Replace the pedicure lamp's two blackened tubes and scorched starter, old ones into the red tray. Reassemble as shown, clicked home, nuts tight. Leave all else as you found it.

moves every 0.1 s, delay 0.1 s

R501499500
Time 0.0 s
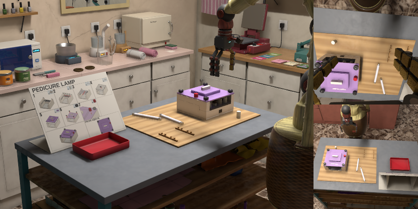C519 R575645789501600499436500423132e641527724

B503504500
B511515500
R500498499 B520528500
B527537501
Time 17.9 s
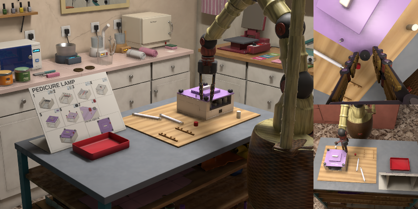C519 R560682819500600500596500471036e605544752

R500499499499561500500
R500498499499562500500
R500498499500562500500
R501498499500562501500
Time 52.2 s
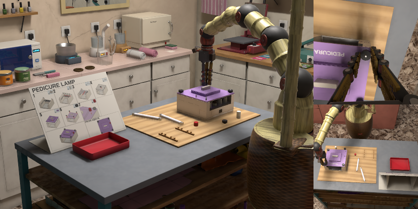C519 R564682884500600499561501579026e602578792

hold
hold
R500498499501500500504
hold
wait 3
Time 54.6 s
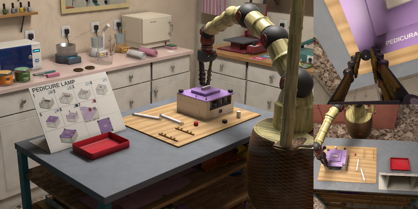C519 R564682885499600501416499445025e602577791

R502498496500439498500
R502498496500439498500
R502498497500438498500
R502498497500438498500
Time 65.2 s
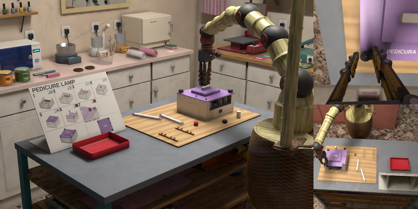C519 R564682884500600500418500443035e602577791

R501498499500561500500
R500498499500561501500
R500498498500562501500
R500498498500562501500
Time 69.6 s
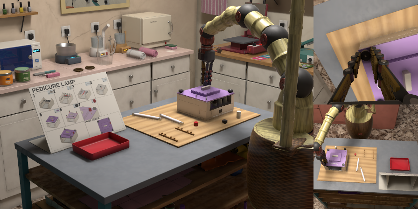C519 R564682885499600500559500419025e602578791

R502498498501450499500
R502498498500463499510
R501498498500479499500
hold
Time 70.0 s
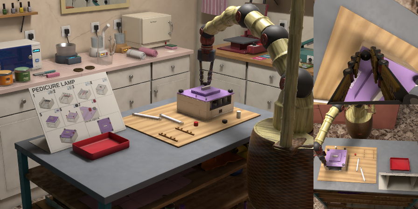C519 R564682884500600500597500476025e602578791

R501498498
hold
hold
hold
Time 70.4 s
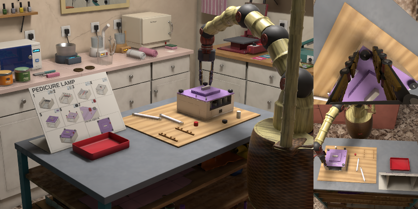C519 R564681884500600500599500483036e602578791

hold
hold
R500497498500512500500
R500497498500526500500
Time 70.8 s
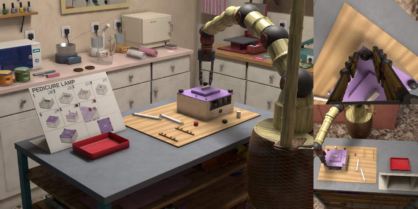C519 R564682884500600500598500482035e602578791

R500498498500542501500
R501498498500553501500
R501498498500560500500
R501498498500562500500
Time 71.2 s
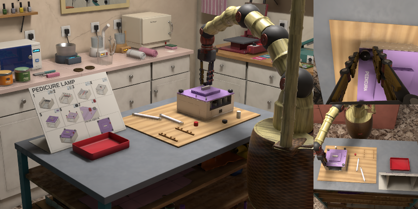C519 R564681884500600500561500421035e602578791

R500498498500562500500
R500498499500561501500
R500498499500561501500
R501498498500562500500
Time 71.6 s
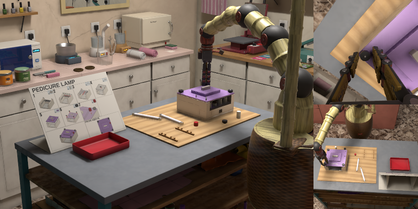C519 R564682884500600500479500402035e602578791

R501498498500562500500
R500498498500561500500
R500498498500561501500
R500498498500561501500
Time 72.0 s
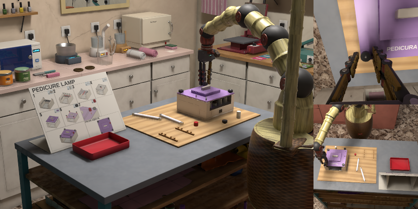C519 R564682884500600500412500453035e602578791

R500498498500562501500
R500498498500562501500
R500498498500562500500
R501498498500561500500
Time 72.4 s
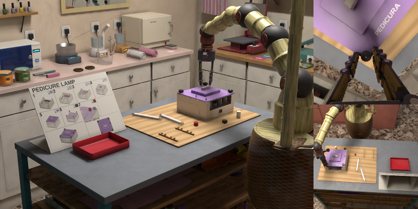C519 R564682884500600500404500526035e602578791

R500498498500561501500
R500498498500561501500
R501497498500562501500
R501498499500562501500
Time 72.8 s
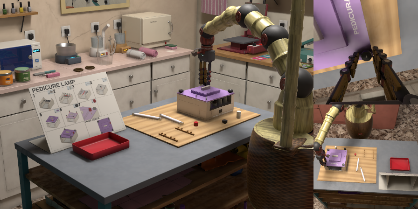C519 R564682884500600500457500590035e602578791

R500498499500562501500
R500498498500559500500
R500498498500549500500
R500498498500536500483
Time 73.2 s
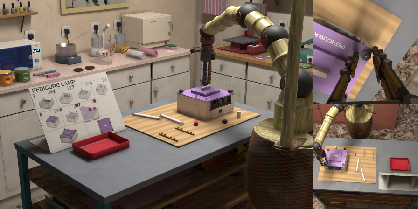C519 R564682884500600500546500589035e602578791

R500498498500520500500
R500498498500508500500
hold
hold
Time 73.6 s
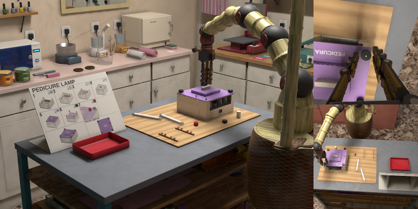C519 R564682884500600500561500579035e602578791

hold
hold
hold
R500497498500498500500
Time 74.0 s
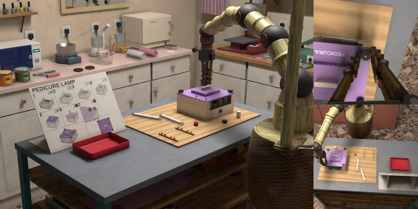C519 R564682884500600500561500579025e602578791

R500497498500488500500
R500497498500475500500
R500497498500458500504
R500497497500446500500
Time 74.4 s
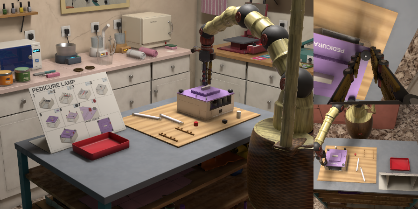C519 R564682885500600500532500595025e602578791

R500497497500439500500
R500497497500438500500
R500497497500438500500
R500497497500438500500
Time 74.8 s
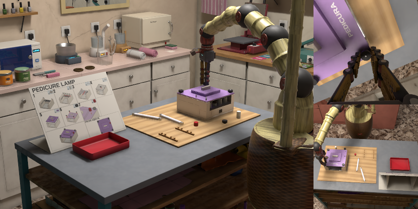C519 R564682885500600500450500587025e602578791

R500497496500438500500
R500497496500438499500
R500497496500438499500
R500497496500438499500
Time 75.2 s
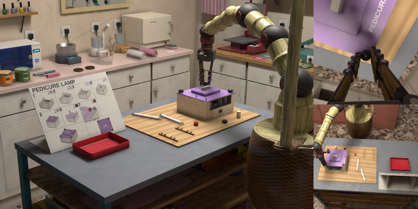C519 R564682885500600501404500528025e602577791

R501497496499438499500
R501497496499438499500
R501497496499438499500
R501497496500438499500
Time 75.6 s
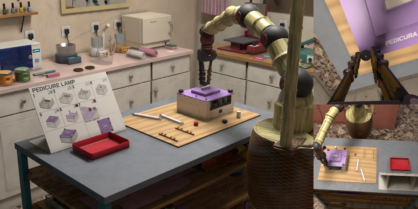C519 R564681885500600500416500445025e602577791

R501497496500438499500
R501497496500438499500
R501497496500438499500
R502497497501438498500
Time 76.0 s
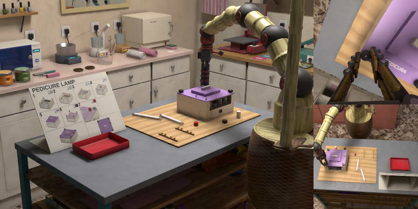C519 R564681885499600500488500401025e602577791

R502497497501438499500
R502497497501438499500
R502497497500438499500
R501497497500440499500
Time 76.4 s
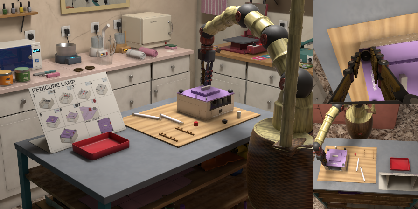C519 R564681885500600500568500426025e602577791

R501497497500450499500
R501497497500463499510
R501498497500480499500
hold
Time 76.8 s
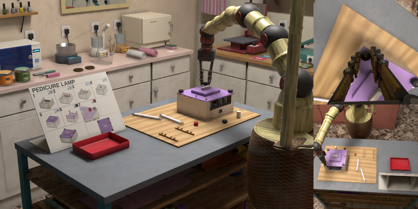C519 R564681885500600500598500481025e602578791

hold
hold
R501498498
hold
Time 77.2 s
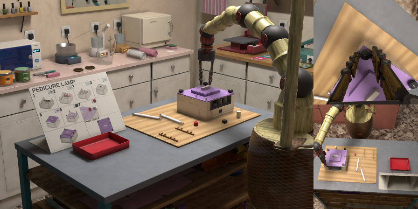C519 R564681884500600500599500483035e602578791

hold
hold
hold
hold
R501497498501511500500
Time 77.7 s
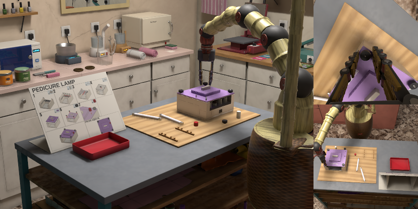C519 R564681884500600500599500483035e602578791

R501498498501525501500
R500498498500542501500
R500498498500554501500
R500498499500560500500
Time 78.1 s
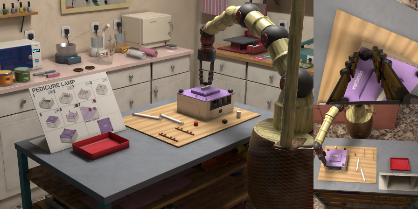C519 R564681884500600500588500453035e602577791

R500498498500562500500
R500498498500562500500
R500498498500562501500
R501498499500561501500
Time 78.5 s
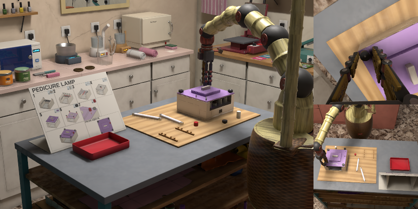C519 R564681884500600500511500401035e602578791

R501498499500561501500
R501498498500561500500
R500498498500562500500
R500498498500562501500
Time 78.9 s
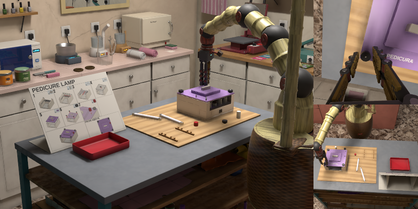C519 R565681884500600500440500420035e602578791

R500498498500562501500
R501498498500561501500
R500497498500561501500
R500497498500561501500
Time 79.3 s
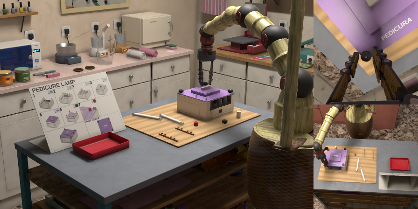C519 R564681884500600500400500505035e602578791

R500498498500562501500
R501498498500562501500
R501498498500562501500
R500498498500561501500
